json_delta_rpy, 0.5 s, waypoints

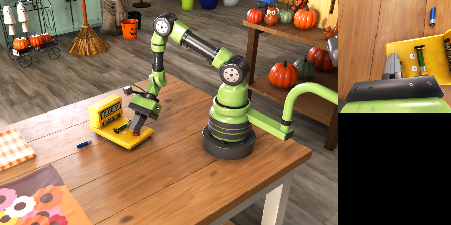R 240 -206 62, 67 17 -72, 25 -97 0, 0. Camera 790 691 737, -53 -68 -51, -79 61 -1

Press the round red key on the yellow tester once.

{"arm": {"position": {"x": 0.0, "y": 0.0, "z": -6.1}, "rotation": {"roll": 0.0, "pitch": 0.1, "yaw": -0.1}}}
